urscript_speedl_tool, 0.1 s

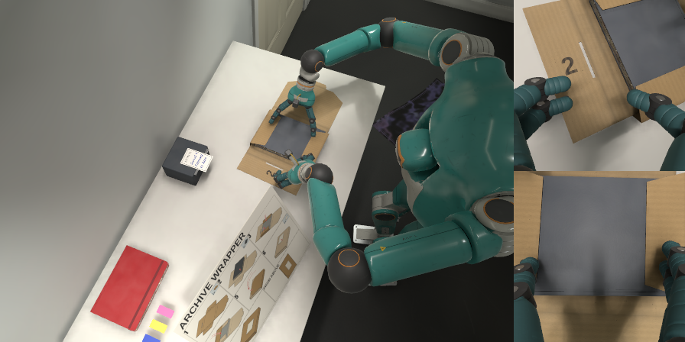R 103 1199 758, -22 87 -44, -93 -4 38, 126, tips 0 -76 145, 12 74 147, -12 75 147. L 84 1177 583, -28 81 51, 78 -12 61, 55, tips 0 37 134, 12 -36 136, -12 -35 135. Base. Camera 1239, -2 90 44, 100 2 0

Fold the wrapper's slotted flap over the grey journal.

speedl(in_tool([0.000, 0.000, 0.000, 0.00, 0.00, 0.00]), a=5) # right
rq_move(15) # right
set_thumb([0.000, 0.000, 0.000]) # right
set_index([0.000, 0.000, 0.000]) # right
set_middle([0.000, 0.000, 0.000]) # right
speedl(in_tool([-0.024, -0.064, -0.006, 0.13, 0.00, -0.67]), a=5) # left
rq_move(145) # left
set_thumb([0.000, 0.000, 0.000]) # left
set_index([0.000, 0.000, 0.000]) # left
set_middle([0.000, 0.000, 0.000]) # left
set_base([0.000, 0.000, 0.00])
